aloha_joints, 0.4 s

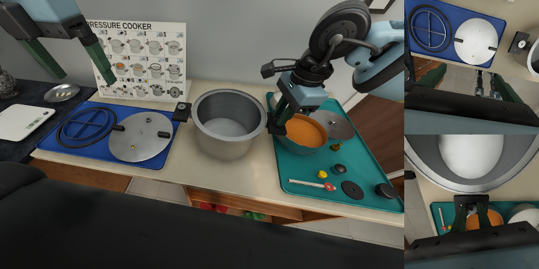R joints 123 37 -85 103 -82 97 -36, 489 -160 136, 1 1 -100, 98 22 1, 24. L joints 147 60 -89 112 117 -110 57, 399 304 271, 0 0 -100, 0 -100 0, 110. Torso joints 423. Base. Camera 178 13 422, 59 11 -80, 18 -98 0
[2.574, 1.050, -1.553, 1.950, 2.043, -1.926, 0.989, 1.00, 2.143, 0.645, -1.484, 1.794, -1.431, 1.701, -0.630, 0.22, 0.423, 0.000, 0.000, 0.000]

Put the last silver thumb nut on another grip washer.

[2.572, 1.050, -1.554, 1.951, 2.042, -1.925, 0.989, 1.00, 2.174, 0.650, -1.533, 1.802, -1.417, 1.670, 0.336, 0.00, 0.423, 0.000, 0.000, 0.000]
